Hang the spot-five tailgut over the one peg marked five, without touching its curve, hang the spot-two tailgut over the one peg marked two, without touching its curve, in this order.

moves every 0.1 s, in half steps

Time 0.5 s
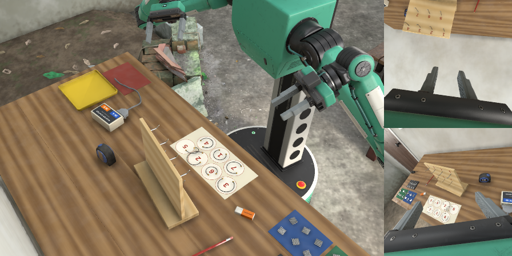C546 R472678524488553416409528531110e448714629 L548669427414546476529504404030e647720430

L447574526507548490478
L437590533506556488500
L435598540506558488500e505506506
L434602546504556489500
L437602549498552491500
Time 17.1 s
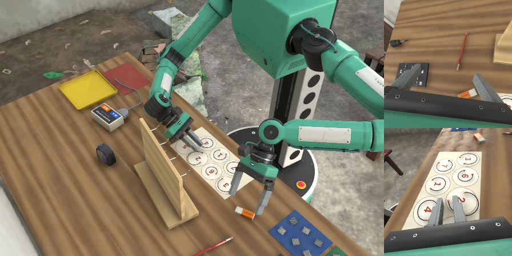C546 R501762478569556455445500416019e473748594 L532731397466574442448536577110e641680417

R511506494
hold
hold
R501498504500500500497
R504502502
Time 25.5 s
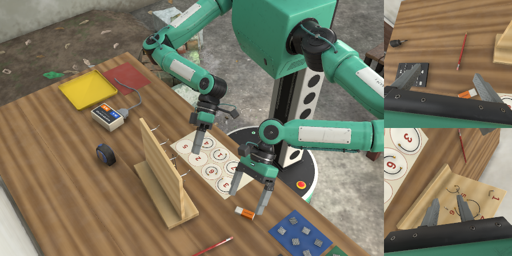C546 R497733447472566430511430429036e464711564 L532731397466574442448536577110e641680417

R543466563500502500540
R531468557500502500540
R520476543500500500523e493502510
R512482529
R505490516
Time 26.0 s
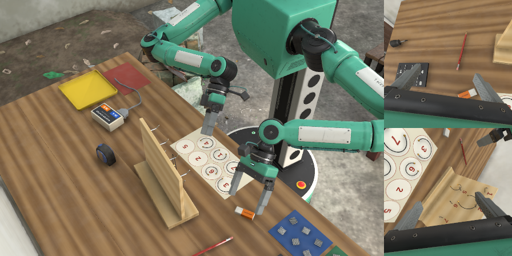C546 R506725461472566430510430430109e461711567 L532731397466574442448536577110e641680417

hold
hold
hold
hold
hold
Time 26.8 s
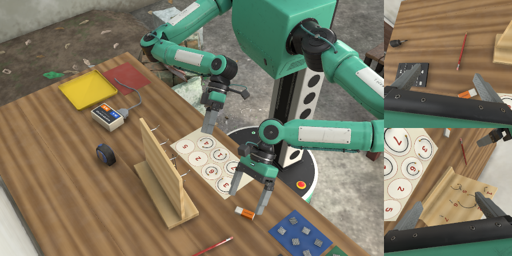C546 R506725461472566430510430429109e461711567 L532731397466574442448536577110e641680417

done
